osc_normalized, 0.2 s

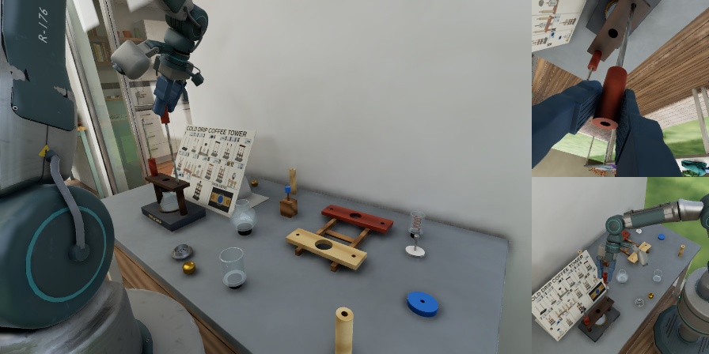R 485 345 365, -10 54 -84, -98 -18 0, 21. Base. Camera -23 -320 423, 79 51 -34, 52 -85 -7

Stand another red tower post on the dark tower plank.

[-0.001, -0.001, -0.026, 0.000, 0.000, 0.000, 0.68, 0.000, 0.000, 0.000]
